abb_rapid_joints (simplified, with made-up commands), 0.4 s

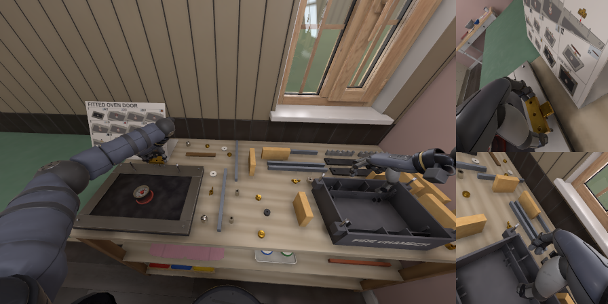R joints 54 81 -50 101 97 -61 -20, 509 -401 185, 0 0 -100, 82 57 0, 63, tips 15 8 124, 23 86 126, 6 86 125, -10 40 66, -21 39 60. L joints 69 45 -74 73 44 -106 118, 595 427 81, 0 0 -100, 9 -100 0, 67, tips 15 -5 125, 23 -86 125, 6 -86 125, -10 -42 56, -22 -42 51. Torso joints 660. Base. Head 8 42. Camera 134 12 598, 73 11 -67, 14 -99 0
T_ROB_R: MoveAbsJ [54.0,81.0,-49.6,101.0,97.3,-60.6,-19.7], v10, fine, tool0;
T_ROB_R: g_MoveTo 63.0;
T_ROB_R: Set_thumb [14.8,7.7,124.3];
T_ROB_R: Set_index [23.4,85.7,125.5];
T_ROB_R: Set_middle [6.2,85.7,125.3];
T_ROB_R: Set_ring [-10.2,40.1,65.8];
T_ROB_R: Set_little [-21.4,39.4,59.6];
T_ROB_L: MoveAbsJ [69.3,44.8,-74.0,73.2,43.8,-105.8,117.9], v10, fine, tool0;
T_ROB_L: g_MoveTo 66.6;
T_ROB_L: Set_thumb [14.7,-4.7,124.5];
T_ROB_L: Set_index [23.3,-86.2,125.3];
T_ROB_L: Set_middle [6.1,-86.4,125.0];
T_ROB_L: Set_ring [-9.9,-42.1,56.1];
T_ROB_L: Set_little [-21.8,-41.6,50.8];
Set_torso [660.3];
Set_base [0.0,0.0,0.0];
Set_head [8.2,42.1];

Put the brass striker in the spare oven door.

T_ROB_R: MoveAbsJ [53.9,81.0,-49.6,101.0,97.4,-60.6,-19.7], v10, fine, tool0;
T_ROB_R: g_MoveTo 63.3;
T_ROB_R: Set_thumb [14.8,7.3,124.3];
T_ROB_R: Set_middle [6.1,85.9,125.3];
T_ROB_R: Set_ring [-10.2,40.0,65.8];
T_ROB_R: Set_little [-21.1,39.5,59.6];
T_ROB_L: MoveAbsJ [68.9,44.4,-74.2,72.8,43.2,-105.4,118.5], v20, fine, tool0;
T_ROB_L: g_MoveTo 51.9;
T_ROB_L: Set_thumb [15.8,-27.9,122.7];
T_ROB_L: Set_index [22.6,-75.6,125.1];
T_ROB_L: Set_middle [5.6,-75.2,123.3];
T_ROB_L: Set_ring [-10.4,-41.6,56.8];
T_ROB_L: Set_little [-21.5,-41.6,50.6];
